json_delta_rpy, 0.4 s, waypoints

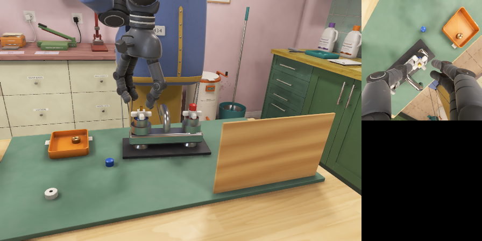R 697 -194 170, -2 -2 -100, -75 -67 3, 44, tips 0 -34 177, 15 32 178, -15 33 178. Base. Camera 1365 -271 410, -88 26 -41, 25 97 6

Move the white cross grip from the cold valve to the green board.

{"arm": {"position": {"x": 0.1, "y": 0.4, "z": -34.8}, "rotation": {"roll": 0.0, "pitch": 0.1, "yaw": 0.0}, "thumb": {"thumb_x": 0.0, "thumb_y": -0.1, "thumb_z": 0.0}, "index": {"index_x": 0.0, "index_y": 0.1, "index_z": -0.1}, "middle": {"middle_x": 0.0, "middle_y": -0.5, "middle_z": -0.1}}}
